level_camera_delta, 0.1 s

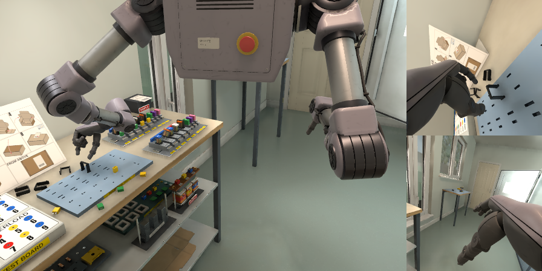R 384 444 1019, -25 81 54, 41 -42 81, 96, tips 15 -12 123, 26 105 124, 5 106 125, -16 106 122, -40 102 103. L -480 562 1023, -30 81 -51, 91 8 -41, 32, tips 15 -14 124, 23 -78 126, 5 -44 75, -11 -40 67, -27 -38 60. Base. Camera 655, -1 44 90, 100 3 0

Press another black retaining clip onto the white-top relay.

R500500500i500500500r500500500 L499506500503499502501t500500500i500500500m500500500r500501499l500500500 B500500500
